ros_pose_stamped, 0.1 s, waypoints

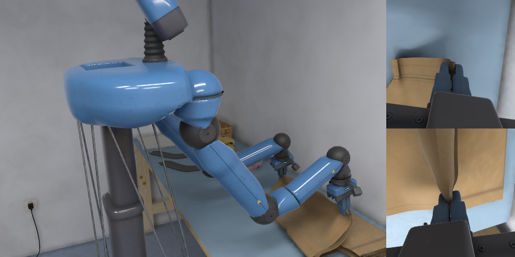R 630 -230 134, 22 -1 -98, 98 -2 22, 6. L 661 179 116, 30 37 -88, 95 -14 27, 8. Base. Camera -273 -1050 788, 36 89 -28, 92 -38 -5
right_pose: {position: {x: 0.6297, y: -0.2305, z: 0.1344}, orientation: {x: 0.710, y: 0.696, z: 0.077, w: 0.080}}
right_gripper: {position: 0.0064}
left_pose: {position: {x: 0.6607, y: 0.1789, z: 0.1164}, orientation: {x: -0.715, y: -0.655, z: -0.243, w: 0.034}}
left_gripper: {position: 0.0079}
base: {forward: 0.0000, left: 0.0000, turn_left: 0.000}

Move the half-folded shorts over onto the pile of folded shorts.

right_pose: {position: {x: 0.6465, y: -0.2304, z: 0.1222}, orientation: {x: 0.712, y: 0.693, z: 0.080, w: 0.082}}
right_gripper: {position: 0.0051}
left_pose: {position: {x: 0.6787, y: 0.1802, z: 0.1032}, orientation: {x: -0.714, y: -0.656, z: -0.243, w: 0.036}}
left_gripper: {position: 0.0054}
base: {forward: 0.0000, left: 0.0001, turn_left: 0.000}
